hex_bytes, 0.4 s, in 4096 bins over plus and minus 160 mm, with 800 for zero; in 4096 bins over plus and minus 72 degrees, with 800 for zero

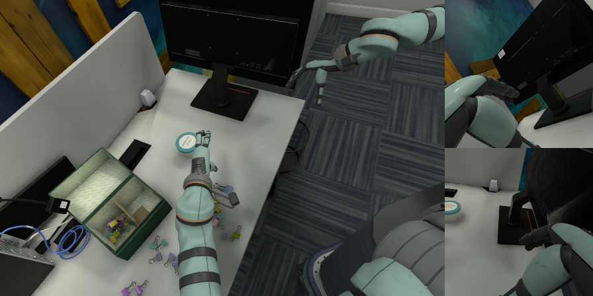R 169 492 495, -37 86 -36, -60 8 80, 81, tips 12 -12 103, 18 91 104, 3 91 104. L -89 545 358, 13 72 68, 15 67 -73, 81, tips 13 10 103, 18 -89 104, 3 -90 105. Camera 676, -9 83 56, 99 11 0

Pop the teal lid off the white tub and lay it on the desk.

89091596881577B75F00080080080080080080080080080063C7448B69BD851410000800800800800800800800800800
